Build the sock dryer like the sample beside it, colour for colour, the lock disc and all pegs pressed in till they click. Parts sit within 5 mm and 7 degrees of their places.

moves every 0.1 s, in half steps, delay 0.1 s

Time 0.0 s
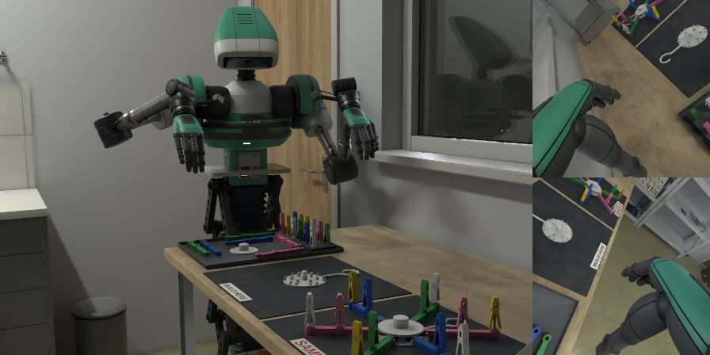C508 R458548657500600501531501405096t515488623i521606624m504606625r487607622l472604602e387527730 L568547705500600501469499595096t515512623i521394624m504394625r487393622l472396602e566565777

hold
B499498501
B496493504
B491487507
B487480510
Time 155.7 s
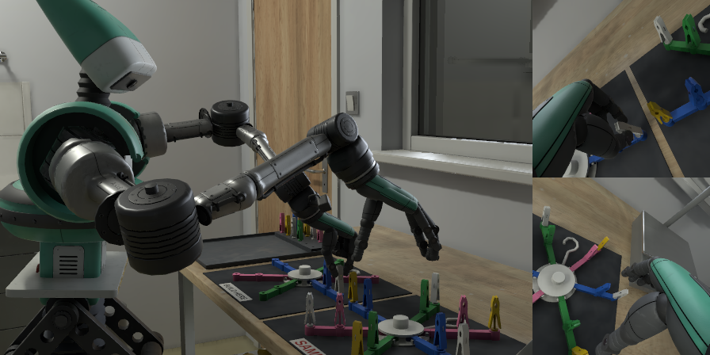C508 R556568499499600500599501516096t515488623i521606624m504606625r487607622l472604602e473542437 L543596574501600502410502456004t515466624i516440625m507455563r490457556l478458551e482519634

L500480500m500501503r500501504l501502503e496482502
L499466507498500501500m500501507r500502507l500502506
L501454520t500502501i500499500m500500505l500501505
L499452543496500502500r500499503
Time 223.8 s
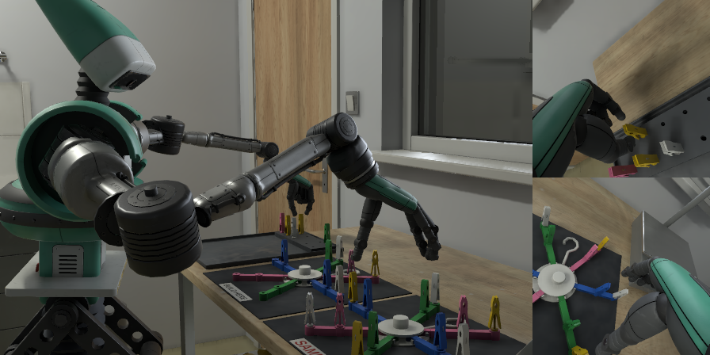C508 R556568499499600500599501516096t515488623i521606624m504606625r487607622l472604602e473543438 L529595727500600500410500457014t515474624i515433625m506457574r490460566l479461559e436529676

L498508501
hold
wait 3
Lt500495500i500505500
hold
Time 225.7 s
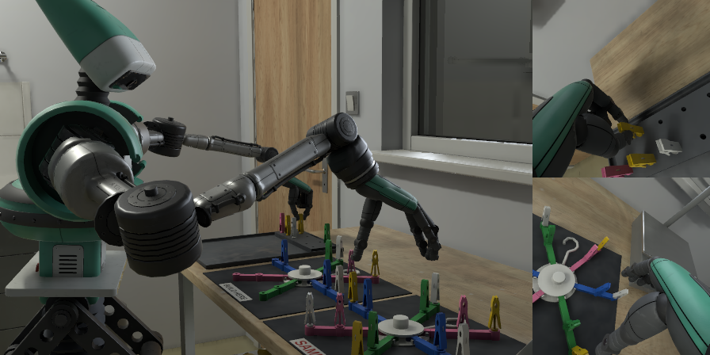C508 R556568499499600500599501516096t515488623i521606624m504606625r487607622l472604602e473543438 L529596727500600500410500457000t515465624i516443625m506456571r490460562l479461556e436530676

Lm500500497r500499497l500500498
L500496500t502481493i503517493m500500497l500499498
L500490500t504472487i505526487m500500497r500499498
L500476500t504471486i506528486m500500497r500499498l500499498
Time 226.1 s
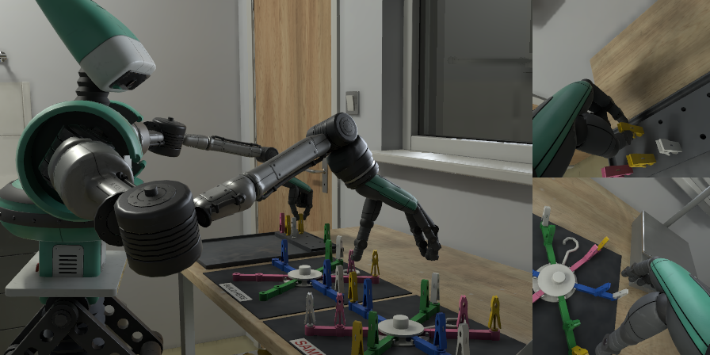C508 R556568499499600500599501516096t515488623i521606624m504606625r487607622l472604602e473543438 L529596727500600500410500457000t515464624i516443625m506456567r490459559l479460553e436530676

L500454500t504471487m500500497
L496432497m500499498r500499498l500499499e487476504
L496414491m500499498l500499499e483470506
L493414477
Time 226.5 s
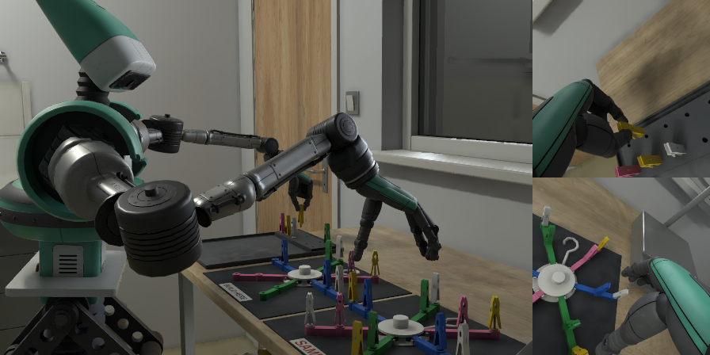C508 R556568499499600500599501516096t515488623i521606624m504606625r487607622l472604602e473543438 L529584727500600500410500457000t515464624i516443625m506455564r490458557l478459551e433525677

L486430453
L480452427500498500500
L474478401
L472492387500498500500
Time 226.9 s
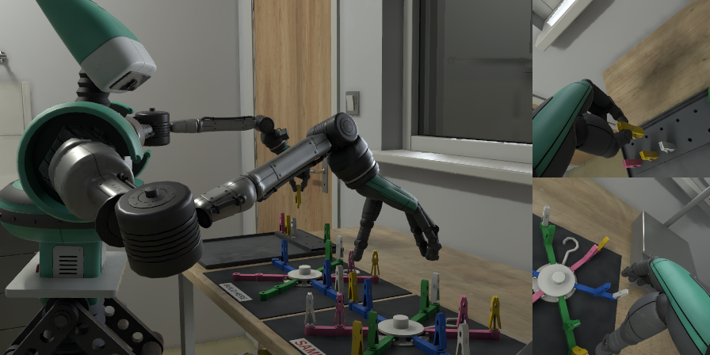C508 R556568499499600500599501516096t515488623i521606624m504606625r487607622l472604602e473543438 L526571715500600501410501456000t515464624i516443625m506455563r490458556l478458551e421525679

L469498382500498500500
L468502380
L467504378498498501500
L468502380
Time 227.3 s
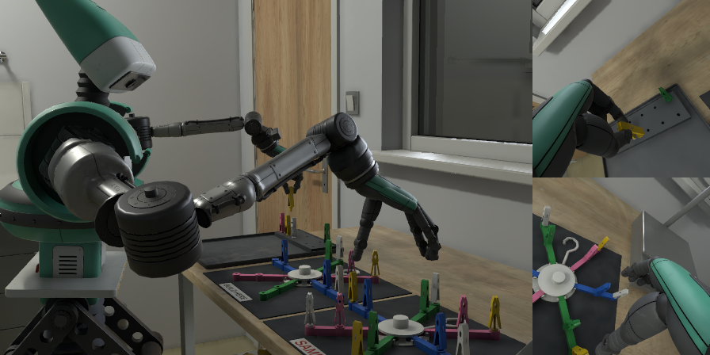C508 R556568499499600500599501516096t515488623i521606624m504606625r487607622l472604602e473543438 L519571689501600502411502455000t515464624i516443625m506455563r490458556l478458551e411528679

L470502379499498503500
L469504382501498502500
L472508387
L475524403498498501500
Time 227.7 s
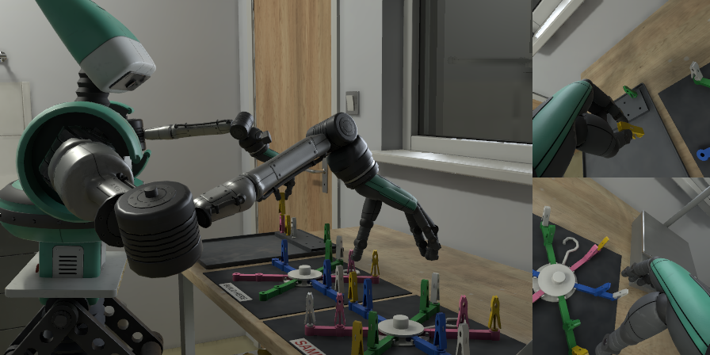C508 R556568499499600500599501516096t515488623i521606624m504606625r487607622l472604602e474543438 L512571664501600503412503453000t515464624i516443625m506455563r490458556l478458551e409529679

L480544427
L487560455
L495572480
L499566494
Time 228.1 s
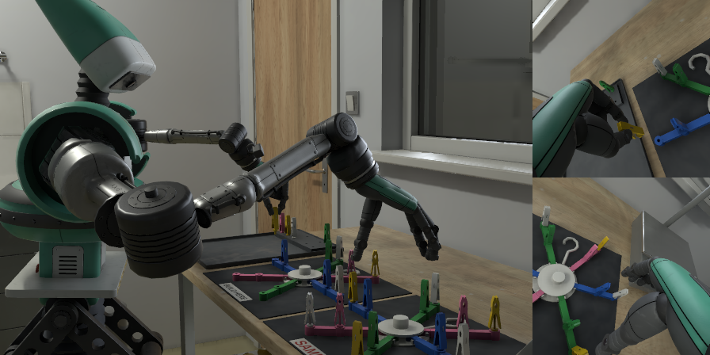C508 R556568499499600500599501516096t515488623i521606624m504606625r487607622l472604602e473543438 L509581650501600502412502453000t515464624i516443625m506455563r490458556l478458551e411529679

L499548498
L499526498
L500510500
hold
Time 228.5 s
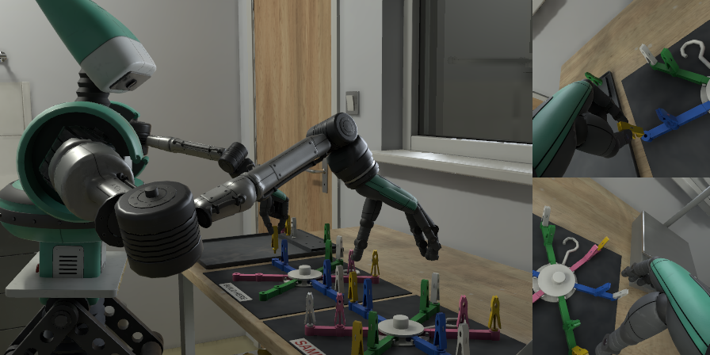C508 R556568499499600500599501516096t515488623i521606624m504606625r487607622l472604602e473543438 L509590650501600502412502453000t515464624i516443625m506455563r490458556l478458551e412530679

hold
L499500498502498499500
L499502498
L499508498
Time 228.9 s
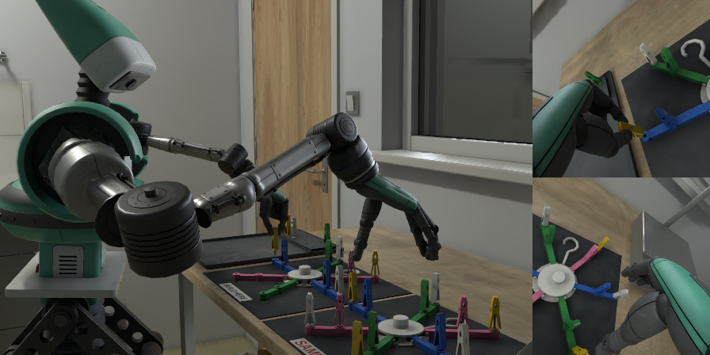C508 R556568499499600500599501516096t515488623i521606624m504606625r487607622l472604602e473543438 L509590650501600502412502452000t515464624i516443625m506455563r490458556l478458551e412530679

L499512498
L500512500
L500512500
L500512500
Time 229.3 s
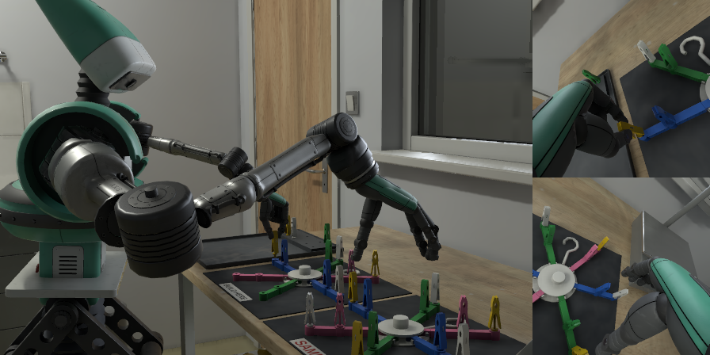C508 R556568499499600500599501516096t515488623i521606624m504606625r487607622l472604602e473543438 L509593649501600503412502452000t515464624i516443625m506455563r490458556l478458551e413530679

L500510500
L500506500
hold
hold
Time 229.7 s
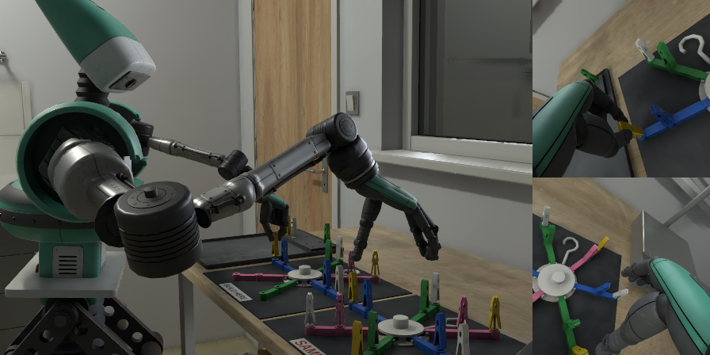C508 R556568499499600500599501516096t515488623i521606624m504606625r487607622l472604602e473543438 L509594649502600503412503452000t515464624i516443625m506455563r490458556l478458551e414530679

L498510501
L498516501
L498522501
L498526501
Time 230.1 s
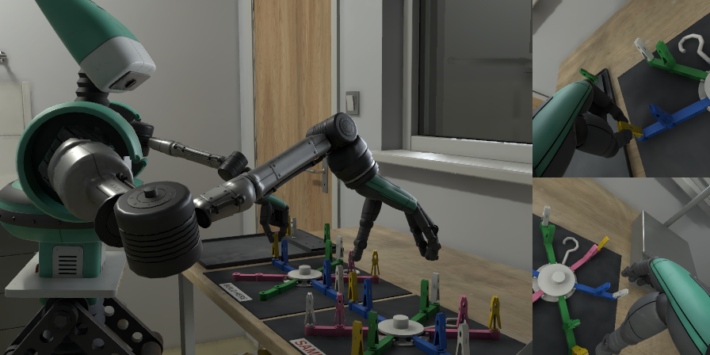C508 R555568499499600500599501516096t515488623i521606624m504606625r487607622l472604602e473543438 L509595649502600503412503452000t515463624i516443625m506455563r490458556l478458551e414530679

L498526501
L497522504
L497518504
hold
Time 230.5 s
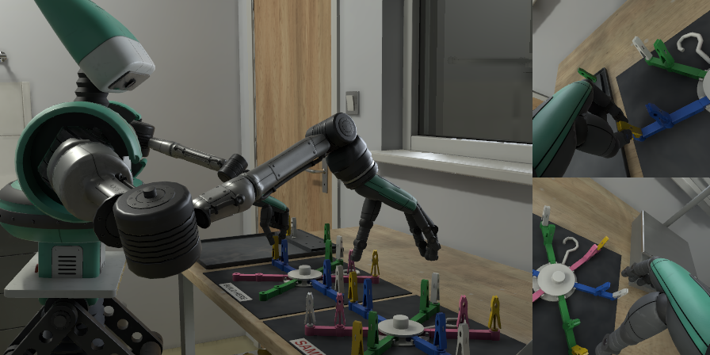C508 R555568499499600500599501516096t515488623i521606624m504606625r487607622l472604602e473543438 L509596649502600503412504452000t514463623i516443625m506455563r490458556l478458551e414530679

hold
L497510504
L497502504
L500498504498502501500
L504496503500504500500
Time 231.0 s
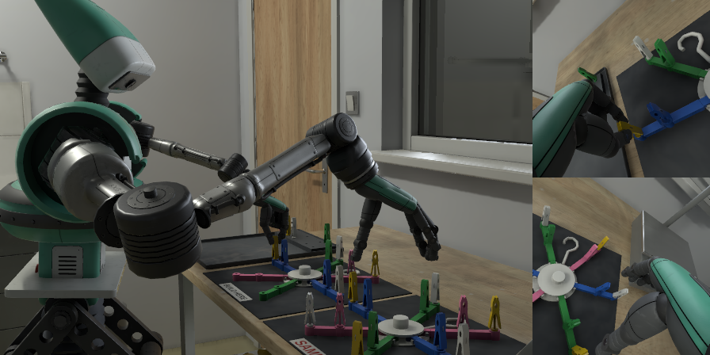C508 R556568499499600500599501516096t515488623i521606624m504606625r487607622l472604602e473543438 L509596649502600503412503452000t514463624i516443625m506455563r490458556l478458551e414530679

hold
hold
L500498500
hold
Lt503478491i504522490
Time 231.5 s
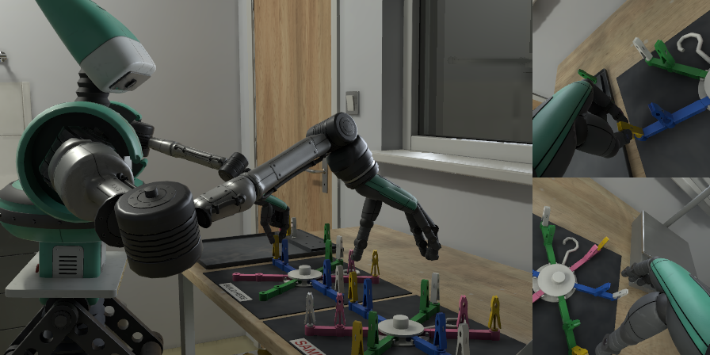C508 R556568499499600500599501516096t515488623i521606624m504606625r487607622l472604602e473543438 L509596650502600503411503454000t514464624i516443625m506455563r490458556l478458551e414530679

Lt501492498i501508498
Lt500501500i500499500
Lt500501500
Lt500502499i500499499
Lt500502500i499498500
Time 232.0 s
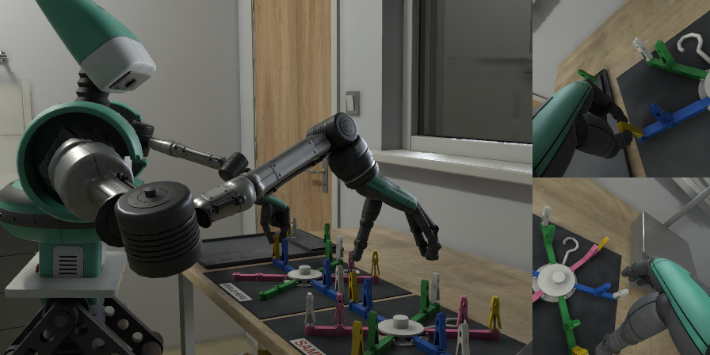C508 R556568499499600500599501516096t515488623i521606624m504606625r487607622l472604602e473543438 L509596650502600503411503454003t514466624i516441625m506455563r490458556l478458551e414530679

Lt500505500i499494500m500500502r500501501l500501501
Lt500506500i499493500r500503503
Lt501505500m500501507r500501506l501502505
Lm500501504r500501505l501501503
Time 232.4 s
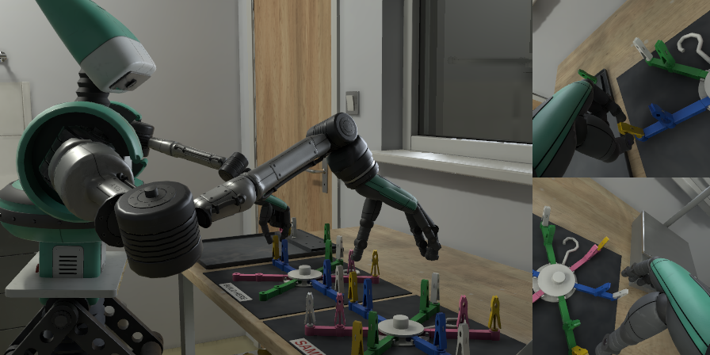C508 R556568499499600500599501516096t515488623i521606624m504606625r487607622l472604602e473543438 L509596650502600503411503454012t514472624i515434625m506456566r490460559l478460553e414530679

Lm500501506l501502504
Lm500500505r500500502l500501504
Lm500500505r500500502
Lm500500502r500500502l500500503
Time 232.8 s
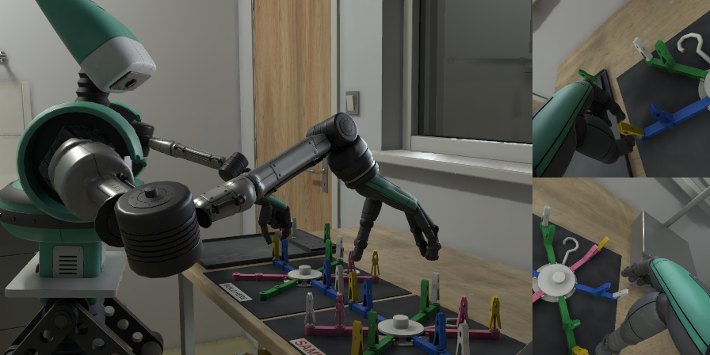C508 R556568499499600500599501516096t515488623i521606624m504606625r487607622l472604602e473543438 L509596650502600503411503454013t515473624i515433625m507457573r490460563l478461558e414530679

L500498500m500500502r500500502
L500492500r500500502
L498484501
L498470505498500501500
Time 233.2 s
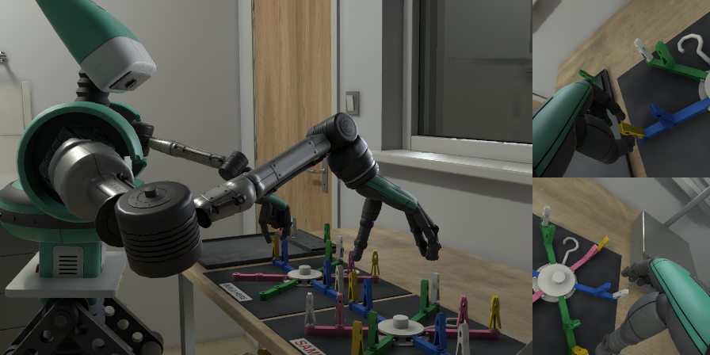C508 R556568499499600500599501516096t515488623i521606624m504606625r487607622l472604602e473543438 L509594650502600503411503454013t515473624i515433625m507457574r490460566l478461560e413530679

L501458515496500502500
L503454538496500502500
L506458562496500502500
L504472587
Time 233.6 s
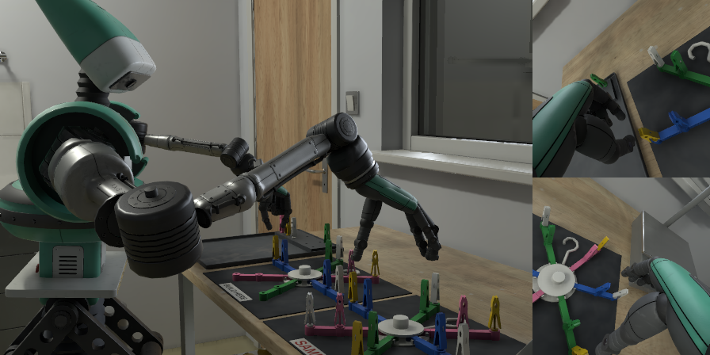C508 R556568499499600500599501516096t515488623i521606624m504606625r487607622l472604602e473543438 L510586655501600500411501454013t515473624i515433625m507457574r490460566l478461560e410530679

L506488604501502502500
L507498615
L506500617
L506498617
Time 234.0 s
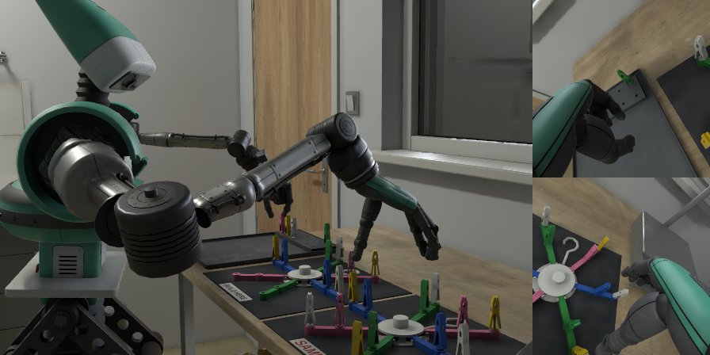C508 R556568499499600500599501516096t515488623i521606624m504606625r487607622l472604602e473543438 L511584682499600500411500454013t515473624i515433625m507457574r490460566l478461560e405530678

L507500615
L507498615
L508500616500502500500
L508500616
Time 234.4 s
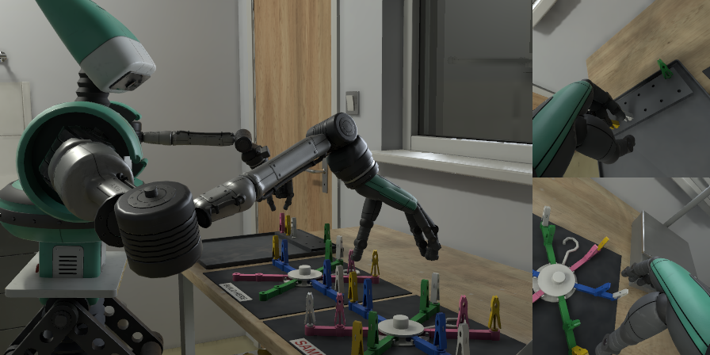C508 R556568499499600500599501516096t515488623i521606624m504606625r487607622l472604602e473543438 L513584707499600499411499455013t515473624i515433625m507457574r490460566l478461560e408529679

L506500613
L505504598
L505510580
L503512552502500499500e532494502
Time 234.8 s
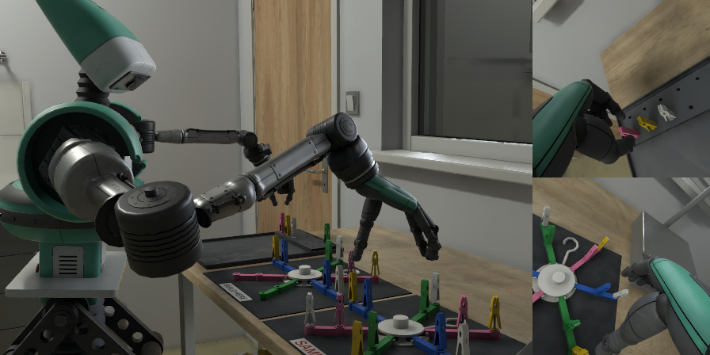C508 R556568499499600500599501516096t515488623i521606624m504606625r487607622l472604602e473543438 L514585728499600499411499455013t515473624i515433625m507457574r490460566l478461560e418529679

L501510529
L500504513
L499504503502500499500
hold
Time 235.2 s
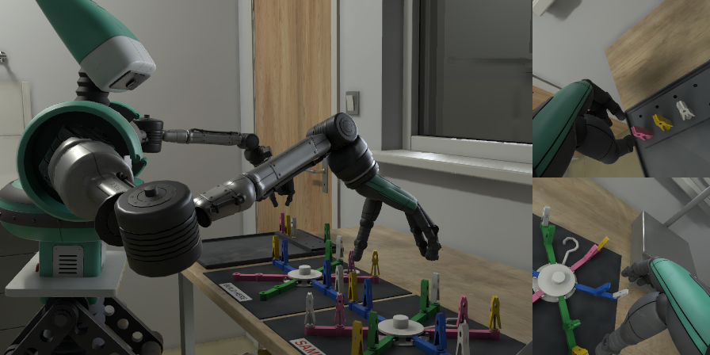C508 R556568499499600500599501516096t515488623i521606624m504606625r487607622l472604602e473543438 L514586732500600500410500455013t515473624i515433625m507457574r490460566l478461560e421528679

hold
L502512499
L502526499500502500500
L502538499
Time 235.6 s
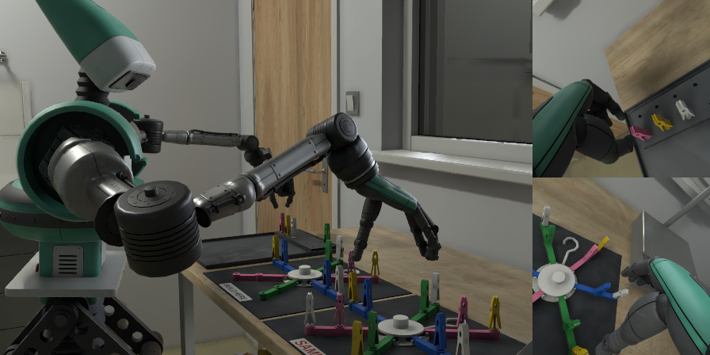C508 R556568499499600500599501516096t515488623i521606624m504606625r487607622l472604602e473543438 L514588732500600500410500456013t515473624i515433625m507457574r490460566l478461560e421528679

L500542500
L498532501
L500518500
hold
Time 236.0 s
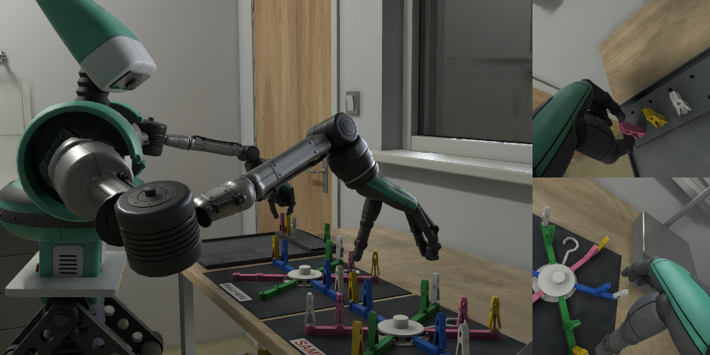C508 R556568499499600500599501516096t515488623i521606624m504606625r487607622l472604602e473543438 L514596732500600500410500456013t515473624i515433625m507457574r490460566l478461560e423530679

hold
L500500500
hold
Lt500499500i500502500
Lt500497500i500504500
hold
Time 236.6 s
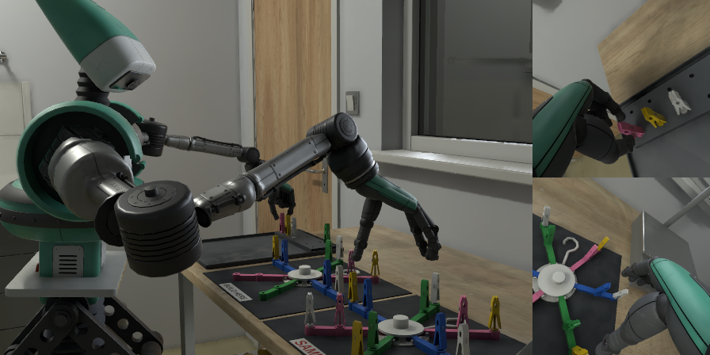C508 R556568499499600500599501516096t515488623i521606624m504606625r487607622l472604602e473543438 L514596732500600500410500456011t515472624i515435625m507457575r490460566l478461560e423530679

Li501504500
Lt500498500i501504500
Lt500498500i501504500
Lt500497500i500504500
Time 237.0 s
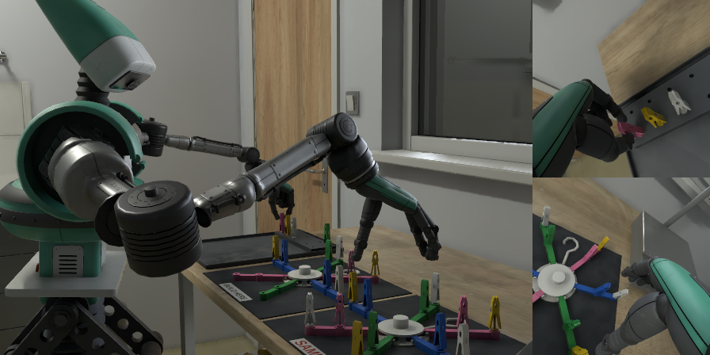C508 R556568499499600500599501516096t515488623i521606624m504606625r487607622l472604602e473543438 L514596732500600500410500456006t515469624i516440625m507457575r490460566l478461560e423530679

Li500504500
Lt500497500i500504500
Li500505500
Li500503499m500500499
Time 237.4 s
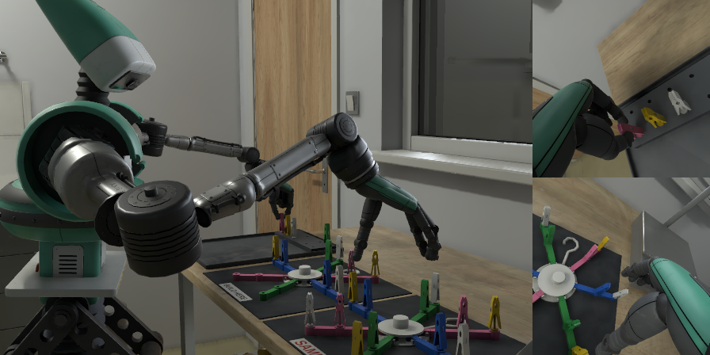C508 R556568499499600500599501516096t515488623i521606624m504606625r487607622l472604602e473543438 L514596732500600500410500456003t515467624i516443626m507457575r490460566l478461560e423530679

Lt500494498i501506497m500500497r500499498l500499498
Lt501489497i502510496r500500497l501500497
Lt501490497m500500497l501499497
Lt501490497m500500497r500500497l501499497
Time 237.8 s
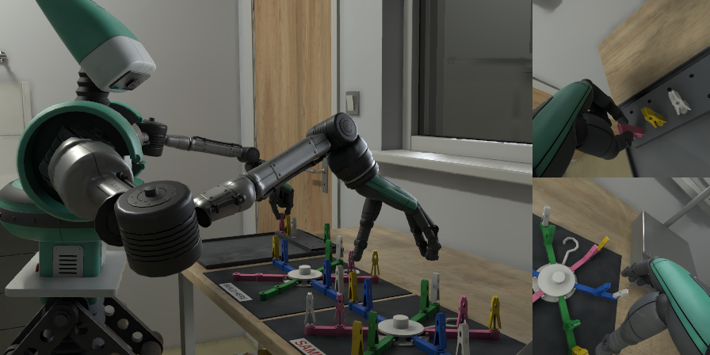C508 R556568499499600500599501516096t515488623i521606624m504606625r487607622l472604602e473543438 L514596732500600500410500456001t515466624i516444625m507456572r490460563l479461557e423530679

Lm500500497r500500497
Li501510496m500500497r500500497l500500498
Lm500500497r500500497l500500498
hold
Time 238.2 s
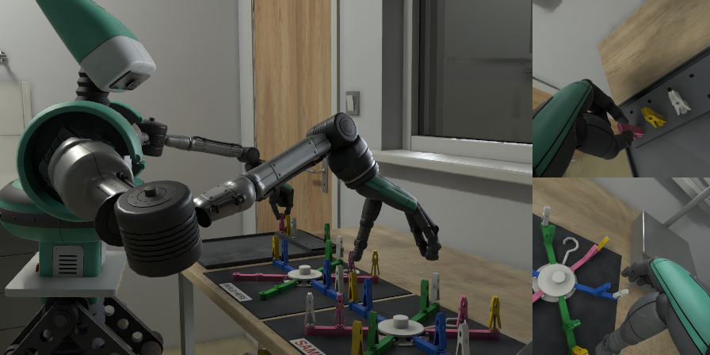C508 R556568499499600500599501516096t515488623i521606624m504606625r487607622l472604602e473543438 L514596732500600500410500456001t515466624i516444625m507456568r491460560l479460555e423530679

L499498498t501487496i502513495m500500497r500499498l500499498
L499494498t502478491i504522490
L500484500t503472488i505527486m500499498r499499499
L500466500t504472488m500499498r499499499l500499499
L499446498t504472488i505528486
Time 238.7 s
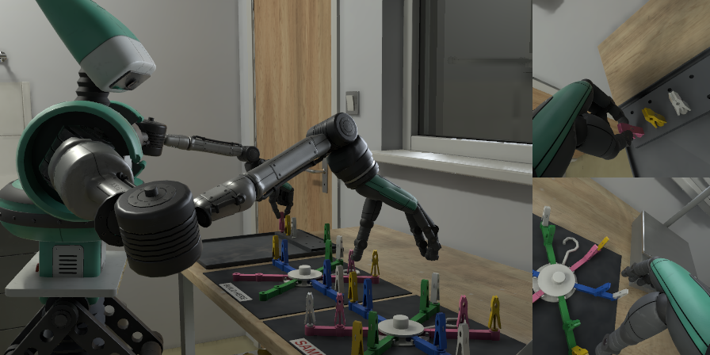C508 R556568499499600500599501516096t515488623i521606624m504606625r487607622l472604602e473543438 L514594732500600500410500456000t515465623i517445625m507456565r490459558l479459552e422529679

L498424496r500499499
L497410488500498500500m500500499r500499499l500500499
L495420467498492501500
L492440442498484501500
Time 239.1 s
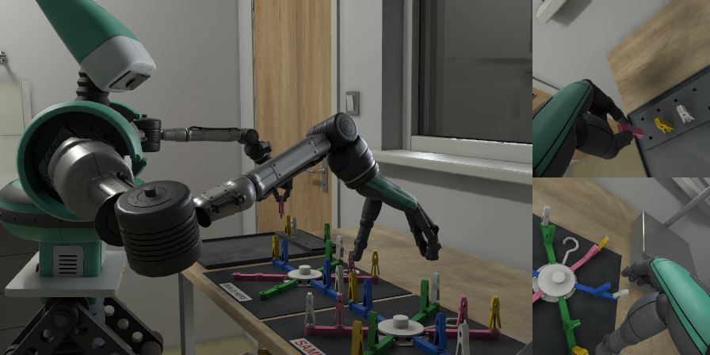C508 R556568499499600500599501516096t515488623i521606624m504606625r487607622l472604602e473543438 L514580731500600500410500456000t515465624i516445625m507455563r490458557l478458551e419528679

L489464414501478502500
L486484393501472502500
L485496383500470500500
L483502379500468500500e477510498
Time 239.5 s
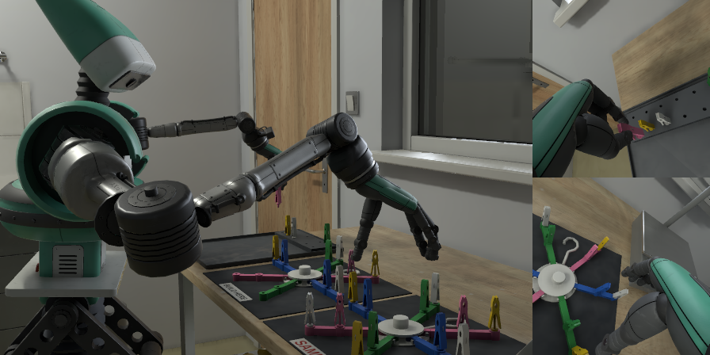C508 R556568499499600500599501516096t515488623i521606624m504606625r487607622l472604602e473543438 L512571711500600501420501440000t515465624i516445625m507455563r490458556l478458551e408528679

L483502379498468501500e493506499
L485502378499468503500e510500502
L485502378499468503500
L484504376499468503500
